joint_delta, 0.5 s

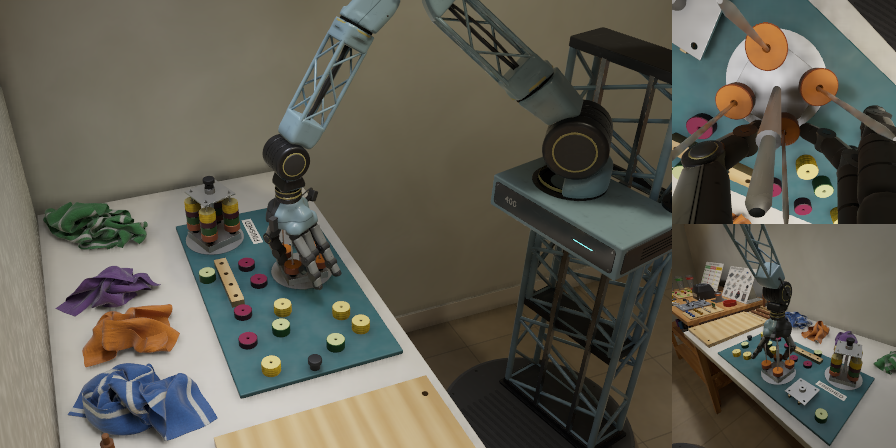R joints 55 45 27 110 -34 34 -115, 577 -338 73, -1 2 -100, -34 94 2, 38, tips 0 -32 176, 30 104 173, 0 29 178, -30 95 176. Torso joints 571. Camera 1274 897 1104, -46 -70 -55, -83 55 0

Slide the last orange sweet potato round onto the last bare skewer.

R499501499500499498501511t500494500i500508494m500507500r500510495
